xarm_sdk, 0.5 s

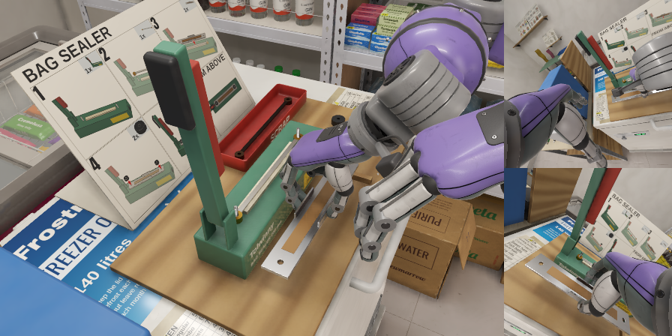R 584 -78 109, 0 0 -100, 93 -37 0, 33, tips 15 23 124, 23 71 125, 6 71 125, -10 38 59. L 482 105 275, 0 0 -100, -100 0 0, 96, tips 15 12 123, 21 -106 124, 4 -106 125, -13 -107 122. Camera 587 360 556, 14 -74 -66, -99 -14 -6
right.set_servo_cartesian([583.7, -77.9, 108.7, 179.9, -0.3, 68.3])
right.set_gripper_position(292)
right.move_thumb(15.4, 22.8, 124.2)
right.move_index(23.2, 70.9, 125.2)
right.move_middle(5.8, 70.8, 125.2)
right.move_ring(-9.7, 37.8, 58.7)
left.set_servo_cartesian([481.7, 105.0, 274.9, -179.9, -0.1, -89.9])
left.set_gripper_position(850)
left.move_thumb(15.0, 12.0, 123.1)
left.move_index(21.1, -105.7, 124.2)
left.move_middle(4.0, -106.2, 125.3)
left.move_ring(-12.5, -106.9, 121.5)

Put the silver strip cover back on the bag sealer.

right.set_servo_cartesian([632.2, -156.4, 134.7, 180.2, -0.1, 68.3])
right.set_gripper_position(161)
right.move_thumb(16.1, 39.9, 120.1)
right.move_index(22.4, 61.8, 123.1)
right.move_middle(5.6, 63.8, 123.0)
right.move_ring(-9.8, 38.1, 59.2)
left.set_servo_cartesian([481.7, 104.8, 273.5, -180.0, 0.0, -89.9])
